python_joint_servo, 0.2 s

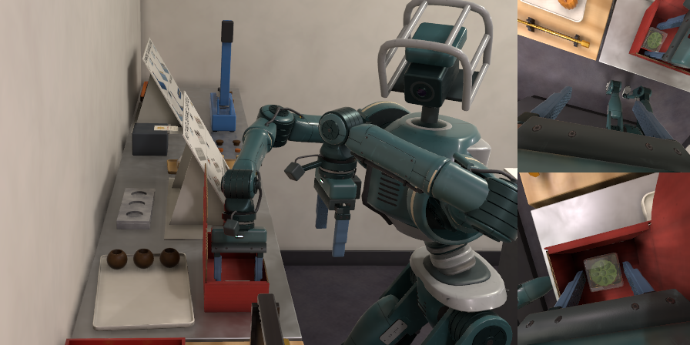R joints 100 -9 -104 63 -69 65 -16, 475 170 907, 3 28 -96, 99 -10 0, 68. L joints 149 68 -120 120 -60 102 49, 330 299 1076, 2 0 -100, 0 -100 0, 110. Torso joints 328. Base. Camera 697 1471 1633, -18 -92 -34, -98 18 5
right.servo_j([1.743, -0.164, -1.817, 1.096, -1.213, 1.140, -0.274])
right.gripper.move(0.068)
left.servo_j([2.602, 1.190, -2.095, 2.099, -1.052, 1.773, 0.862])
left.gripper.move(0.110)
torso.move(0.328)
base.move(0.000, 0.000, 0.000)

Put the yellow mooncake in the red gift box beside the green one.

right.servo_j([1.829, -0.141, -1.786, 1.118, -1.153, 1.193, -0.263])
right.gripper.move(0.075)
left.servo_j([2.602, 1.190, -2.095, 2.101, -1.053, 1.772, 0.863])
